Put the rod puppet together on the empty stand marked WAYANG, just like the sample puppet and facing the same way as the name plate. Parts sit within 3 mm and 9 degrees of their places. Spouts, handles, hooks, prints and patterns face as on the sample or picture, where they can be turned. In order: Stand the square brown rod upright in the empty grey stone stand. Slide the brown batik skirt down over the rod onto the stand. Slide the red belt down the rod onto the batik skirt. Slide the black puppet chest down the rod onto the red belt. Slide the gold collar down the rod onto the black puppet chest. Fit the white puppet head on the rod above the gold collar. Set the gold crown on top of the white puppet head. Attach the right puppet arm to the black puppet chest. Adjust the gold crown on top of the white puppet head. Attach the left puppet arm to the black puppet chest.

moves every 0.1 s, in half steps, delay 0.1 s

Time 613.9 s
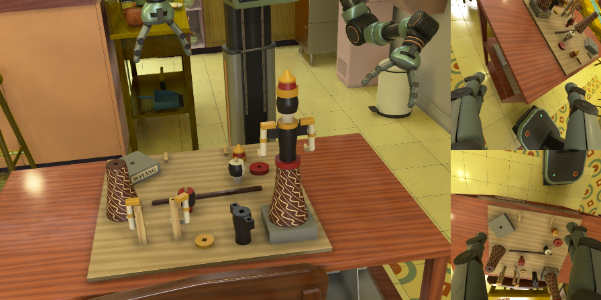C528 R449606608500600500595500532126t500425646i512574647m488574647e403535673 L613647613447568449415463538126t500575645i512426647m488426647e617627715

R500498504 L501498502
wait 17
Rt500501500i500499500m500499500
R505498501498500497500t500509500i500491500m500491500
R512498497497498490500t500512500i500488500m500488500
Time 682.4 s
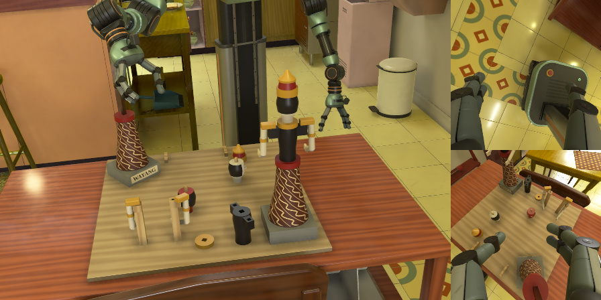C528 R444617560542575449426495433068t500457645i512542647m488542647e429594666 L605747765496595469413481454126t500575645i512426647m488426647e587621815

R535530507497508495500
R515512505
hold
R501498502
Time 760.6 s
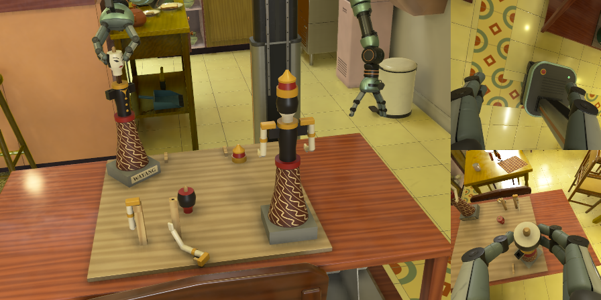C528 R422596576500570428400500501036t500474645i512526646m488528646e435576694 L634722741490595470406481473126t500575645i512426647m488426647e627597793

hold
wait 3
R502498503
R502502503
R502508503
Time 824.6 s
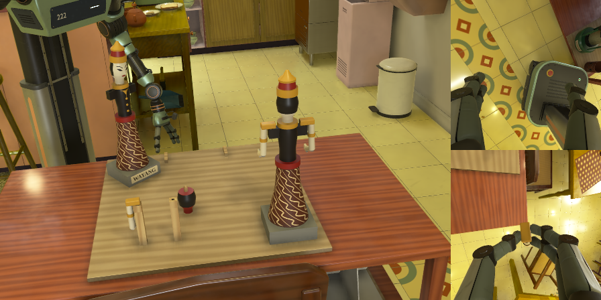C528 R357595484514594467511466407010t500486646i512513646m488513646e303575559 L423747744516595473457482411126t500575645i512426647m488426647e379622773

hold
hold
R512496512502496496500
R527498521505492492500
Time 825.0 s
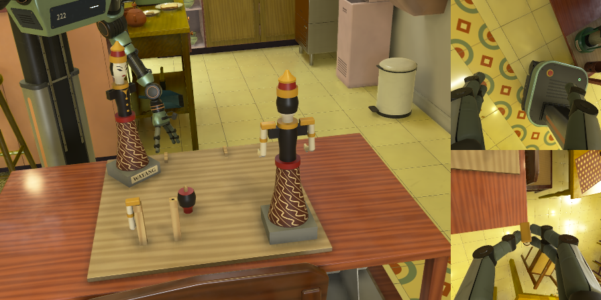C528 R357595484514594467511466407010t500486646i512513646m488513646e303575559 L422747744516595473457481411126t500575645i512426647m488426647e378622773

R548502536507486489500
R567506553512482486500
R578512567516478483500
R580516571517478482500
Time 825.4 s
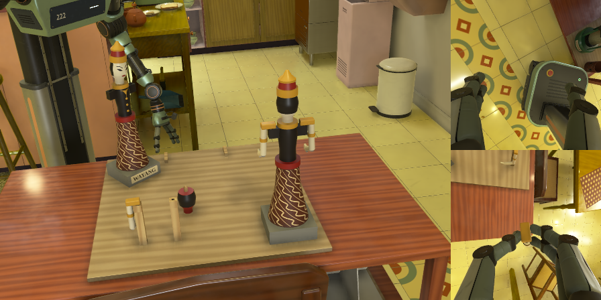C528 R368596493525594476518471406010t500486646i512513646m488513646e305577558 L422747744516595473457482411126t500575645i512426647m488426647e378622773

R582522577519476481500
R577522577520478483500
R576524583521478485500
R572522585519478486500
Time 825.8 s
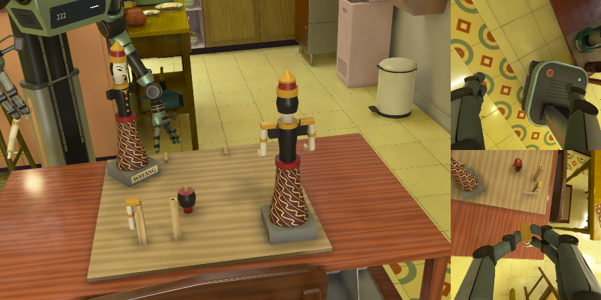C528 R385601508538592493530480407010t500486646i512513646m488513646e309583559 L422747744516595473457481411126t500575645i512426647m488426647e378622773

R570522588519478486500
R568520592519478486500
R563518595521478488500
R558516596521480488500
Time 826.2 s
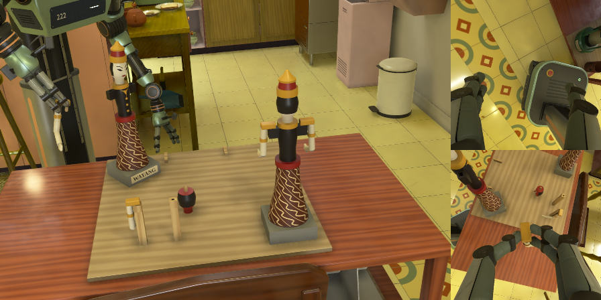C528 R399606526547588512543489410010t500486646i512513646m488513646e315592560 L422747744516595473457481411126t500575645i512426647m488426647e378622773

R556512600521478488500
R551508603521478488500
R542500596521478488500
R532494588517482490500
